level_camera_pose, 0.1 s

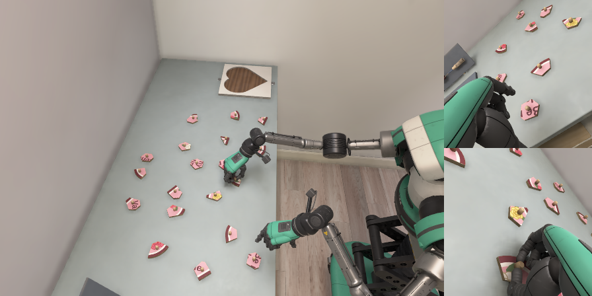R 57 1116 931, 0 100 -1, -89 -1 -45, 2, tips 17 34 107, 18 57 109, 6 43 74, -10 40 66, -22 39 59. L 179 1009 582, 0 100 1, 99 0 -15, 72, tips 15 12 123, 15 -106 124, 6 -44 74, -10 -40 66, -21 -38 60. Base. Camera 1942, 0 70 71, 100 0 0
R514779483500600499411499455002t500500500i500500500m500500500r500500500l500500500 L545752396500600501599500485072t500500500i500500500m500500500r500500500l500500500 B500500500

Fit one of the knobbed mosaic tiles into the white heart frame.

R514779483500600499411499455000t501502498i501498498m500500497r500500498l501500498
